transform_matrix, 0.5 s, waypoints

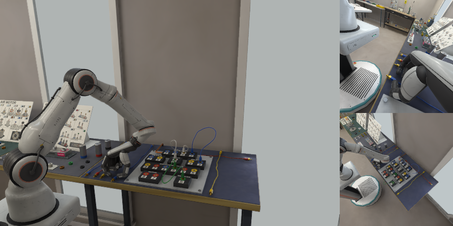R 430 -122 855, -33 2 -94, -2 100 3, 12, tips 24 43 155, 25 90 157, 9 62 105, -14 57 94, -30 55 84. Base. Camera -541 -717 1477, 92 28 -26, 29 -96 -2
matrix: -0.943 -0.019 -0.332 0.430 -0.029 0.999 0.024 -0.122 0.332 0.032 -0.943 0.855; gripper: 0.012; thumb: 0.024 0.043 0.155; index: 0.025 0.090 0.157; middle: 0.009 0.062 0.105; ring: -0.014 0.057 0.094; little: -0.030 0.055 0.084
base: 0.000 0.000 0.000

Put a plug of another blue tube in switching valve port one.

matrix: -0.945 -0.019 -0.326 0.424 -0.035 0.999 0.041 -0.124 0.325 0.050 -0.944 0.850; index: 0.024 0.089 0.157; ring: -0.014 0.057 0.093
